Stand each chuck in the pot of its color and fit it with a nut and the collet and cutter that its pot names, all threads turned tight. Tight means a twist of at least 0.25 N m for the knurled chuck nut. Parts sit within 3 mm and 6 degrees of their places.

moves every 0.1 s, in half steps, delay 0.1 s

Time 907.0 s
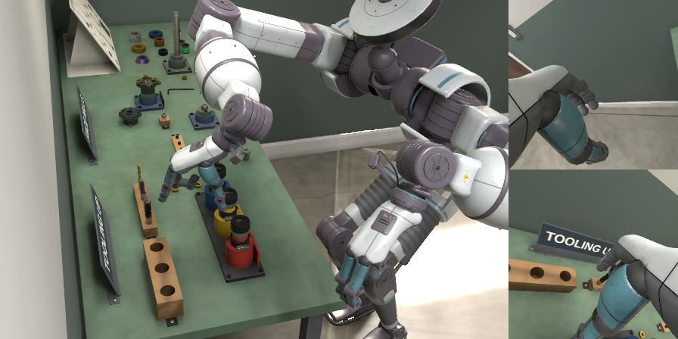C534 R467712529499600500401499513075t522493653i521624655m509554593e475646638 L558699454500600499564500577062t521483654i534401655m509401655e683682487

R429522549499458504500t500513500i500490500
R420528559499450504500t500511500i500490500
R420528559499448504500t499511500i500490500e458522623
R426528554499450504500t500511500i500489500e467522618
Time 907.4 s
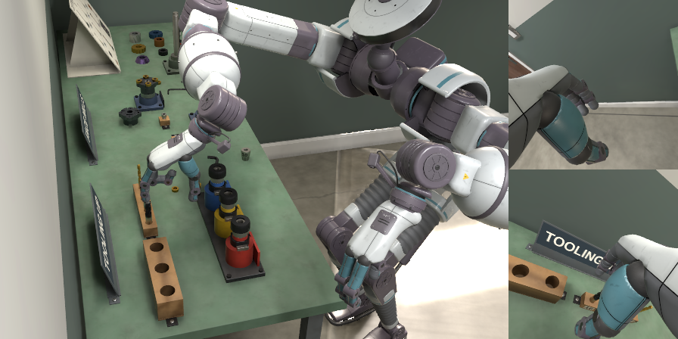C534 R454716539497600500401497485056t522507653i522612655m509554593e468649654 L557699454500600499564500577062t521483654i534401655m509401655e683682487

R434526549497454503500t500511500i500489500
R451524536497470503500t500510500i500489500
R469518523497484501500t500509500i500489500
R487508506t500509500i501489500
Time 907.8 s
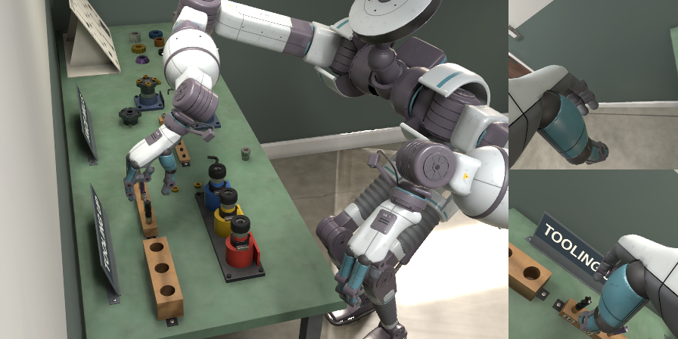C534 R441721547495600498409494459036t521520653i522599655m509554593e462654674 L557699454500600499564500577062t521483654i534401655m509401655e683682487

Rt500508500i501490500
Rt500501500i500496500
Rt500498500
R499502502t499500500i500498500
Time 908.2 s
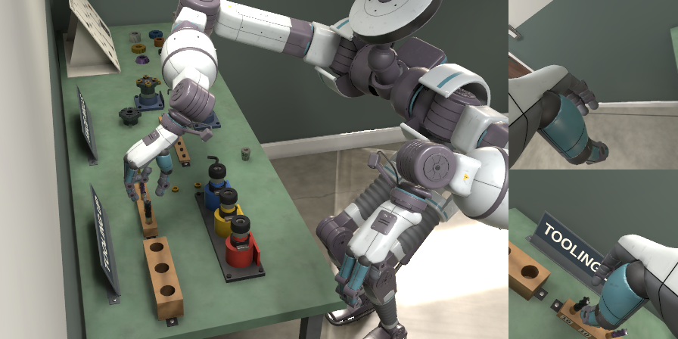C534 R440722548495600497410494457025t521526653i522589655m509554593e462655676 L558699454500600499564500577062t521483654i534401655m509401655e683682487

Rt500501500i500498500
Rt500505499i500494499m500500499
R500502500t500502500i500498500m500500501
R497512501t500504500i500496500m500500501
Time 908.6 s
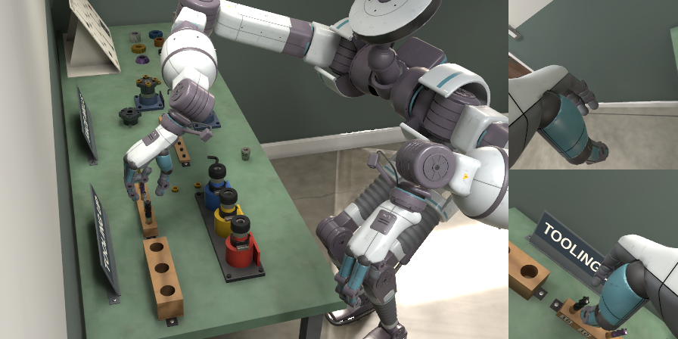C534 R440722548495600497410494457021t521528653i523585654m509554592e462656677 L557699454500600499564500577062t521483654i534401655m509401655e683682487

R497526503t500503500i500496500
R497540501t500504500i501495500
R500544500t500504500i501495500
R500536500t500504500i501496500
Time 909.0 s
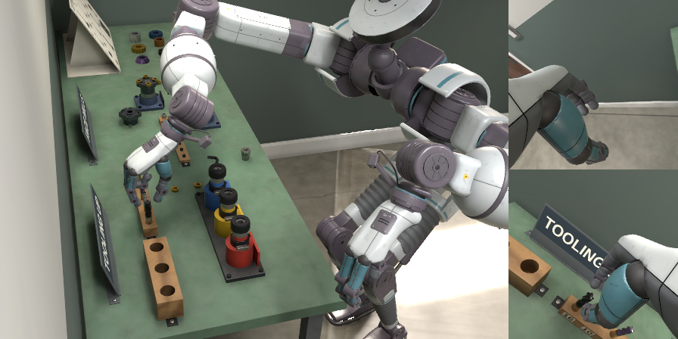C534 R440728548495600497410494457016t521531653i523581655m509554593e461658677 L557699454500600499564500577062t521483654i534401655m509401655e683682487

R500524500t500504500i500496500
R500512500t500504500i500496500
Rt500504500i500496500
Rt500504500i501495500
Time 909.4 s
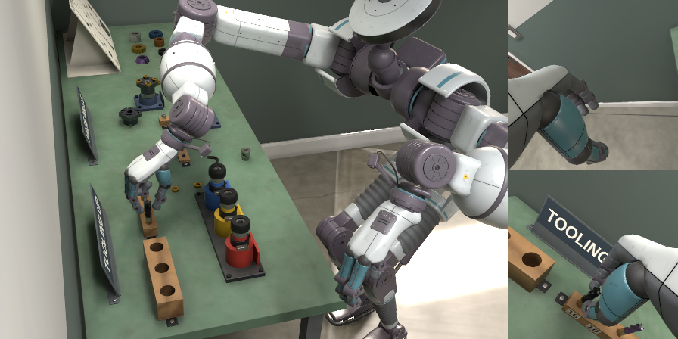C534 R440733548495600497410494457008t522537653i524576655m509554593e461661676 L557699454500600499564500577062t521483654i534401655m509401655e683682487

Rt500504500i501495500
Rt500504500i501495500
Rt499500500i500499500
Rt500504499i500496499m500500499
